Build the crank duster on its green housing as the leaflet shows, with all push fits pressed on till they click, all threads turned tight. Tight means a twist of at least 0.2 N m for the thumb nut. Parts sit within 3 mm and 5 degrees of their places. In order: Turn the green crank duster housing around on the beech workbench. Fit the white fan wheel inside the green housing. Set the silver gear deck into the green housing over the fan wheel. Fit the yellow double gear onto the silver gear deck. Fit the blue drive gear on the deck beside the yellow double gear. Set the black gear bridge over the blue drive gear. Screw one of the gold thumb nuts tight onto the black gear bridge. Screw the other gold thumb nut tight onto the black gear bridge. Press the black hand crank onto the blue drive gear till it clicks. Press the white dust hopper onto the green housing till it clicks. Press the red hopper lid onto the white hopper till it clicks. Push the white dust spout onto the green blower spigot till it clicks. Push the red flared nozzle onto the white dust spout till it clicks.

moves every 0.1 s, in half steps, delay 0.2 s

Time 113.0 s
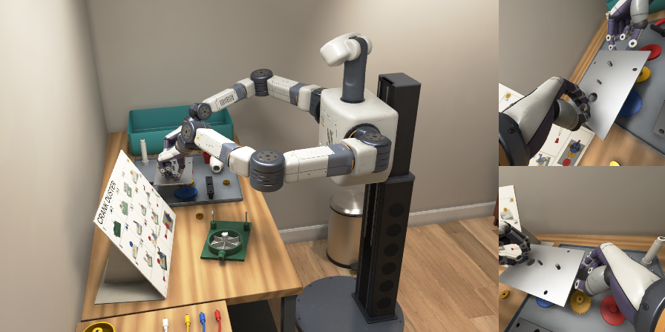C527 R429705664506572431400500491009t514530624i515565625m507543572r490541564l479539558e512659754 L433700620495600501589505455016t516468623i524438624m505436625r490457556l478458551e510659545

R562498419 L550496426500506497500e545496422
R561498420499504499500 L550496426499506499500
R561498417499506499500 L551496425500508500500
R559500419500506500500 L553500426
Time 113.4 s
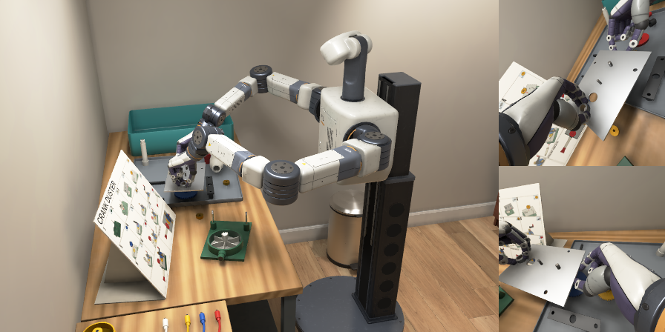C527 R441704648504571430400501495009t514530624i515565625m507544572r490541564l479539558e509656752 L443699604496600501587504452016t516468623i524438624m505436625r490457556l478458551e520659528

R559498419499504501500 L548496425500506500500
R559498419497504500500 L550496426499508499500
R561496417497506500500e456514448 L551496425499508499500
R561496417 L551496425499506499500e570500448
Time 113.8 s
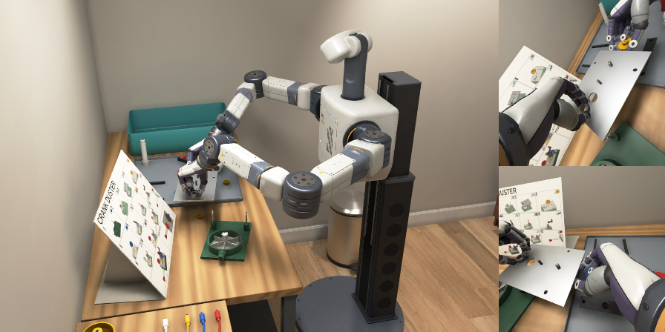C527 R453705632501571429400501500009t514530624i515565625m507544572r490541564l479539558e502661745 L454699588496600501585504447016t516468623i524438624m505436625r490457556l478458551e533661514

R561498417500504500500 L550494426501506499500e571494454
R559496419499506499500 L548494425500506500500e573494456
R561498420499506499500 L550496426499506499500
R562498419499506501500 L550496426499506499500
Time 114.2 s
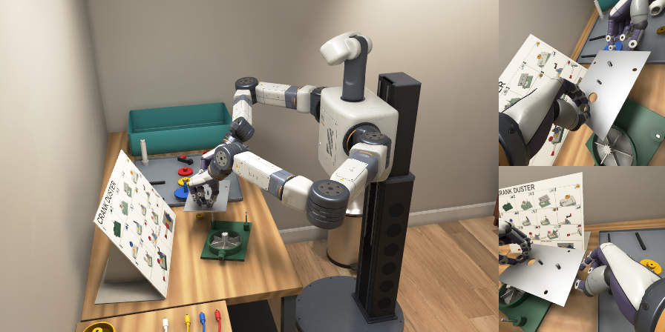C527 R466705615498570429400501504009t514530624i515565625m507544572r490541564l479539558e493664731 L464699571496600500583503444016t516468623i524438624m505436625r490457556l478458551e548661504

R557506424499504501500 L547506432500506500500
R550518432499504501500e473522412 L543516439500506500500
R534524452e484518435 L530524459
R518528475 L514526483i499505498m500513494
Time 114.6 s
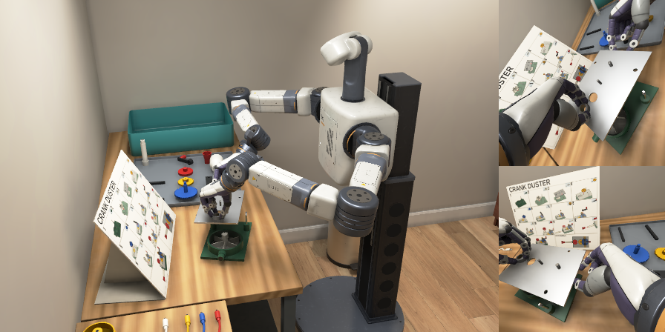C527 R477707600495570429400501508009t514530624i515565625m507544572r490541564l479539558e485669712 L474701556496600500581503441016t516468623i524438624m505436625r490457556l478458551e563662497

R505522491499500499500 L506522497
R500512497 L502510504
L502504504
R503500497
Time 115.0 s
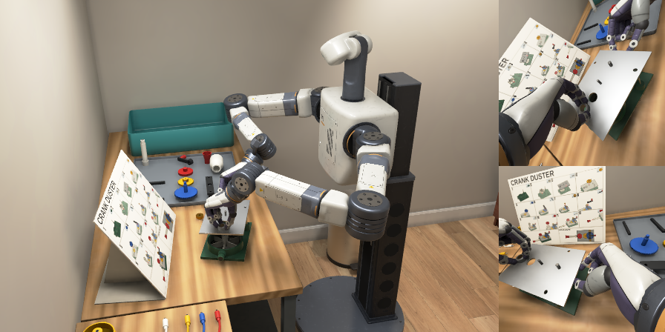C527 R479711597495570428400502509009t514530624i515565625m507544572r490541564l479539558e484672708 L475705553497600500580502440016t516468623i524438624m505436624r490457556l478458551e566663496

hold
hold
hold
R503500497501502501500 L502500504500504500500
R506500497 L500502503501504501500
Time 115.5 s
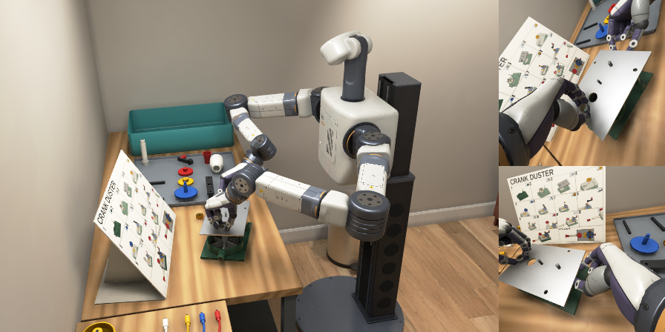C527 R479712597495570428400502509009t514530624i515565625m507544572r490541564l479539558e484673708 L475706553497600500580502440016t516468623i524438624m505436624r490457556l478458551e566664496

R506504497500502503500 L500504503501504501500
R504506498499502501500 L500506503
R503508497 L500508506
R501510499 L500508506
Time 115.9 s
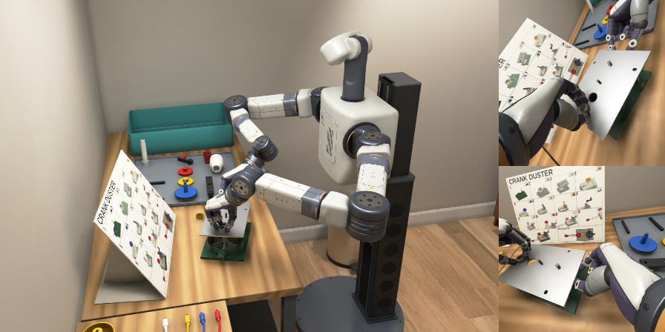C527 R480713596493570429401501511009t514530624i515565625m507544572r490541564l479539558e484674706 L475707553496600500579503438016t516468623i524438624m505436624r490457556l478458551e566664496

R500510497 L502508504
R500508497 L502508504
R500506497 L500506503
R500504497 L499504504
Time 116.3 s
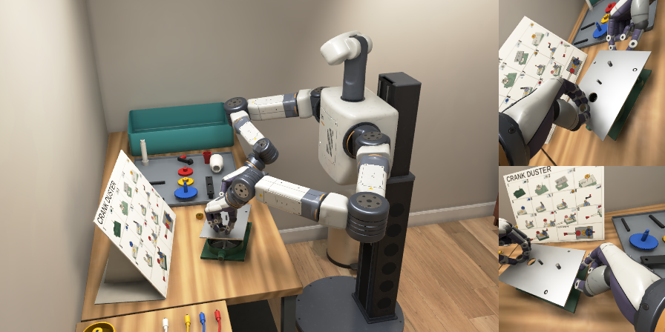C527 R480715596493570429401501511009t514530624i515565625m507544572r490541564l479539558e485676706 L475710553496600500579503438016t516468623i524438624m505436624r490457556l478458551e566665496

hold
L502498504
R501498499
hold
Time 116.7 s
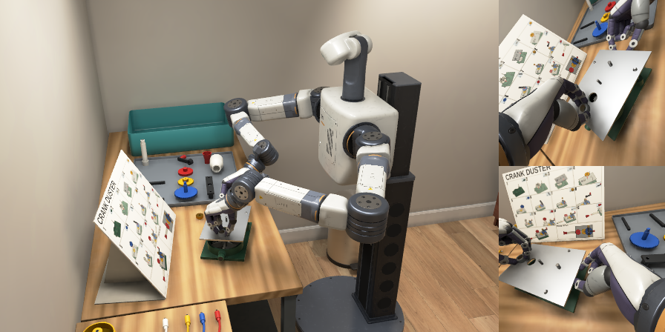C527 R480716596493570429401501511009t514530624i515565625m507544572r490541564l479539558e485676706 L475711553497600500579503438016t516468623i524438624m505436624r490457556l478458551e566665496

R499498499
hold
Lt501479492i499504499
hold
